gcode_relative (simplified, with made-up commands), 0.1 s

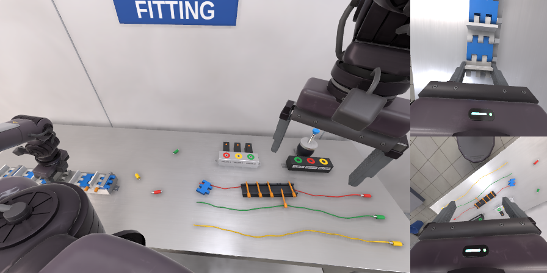R 374 9 444, 0 0 -100, 0 100 0, 110. L 117 771 57, -16 28 -95, 87 49 0, 56. Base. Camera 121 51 671, 60 41 -69, 57 -82 0

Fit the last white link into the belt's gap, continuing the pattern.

T2 G91 G1 X0.2 Y0.3 Z1.5 A0.0 B0.0 C0.0 S46.6
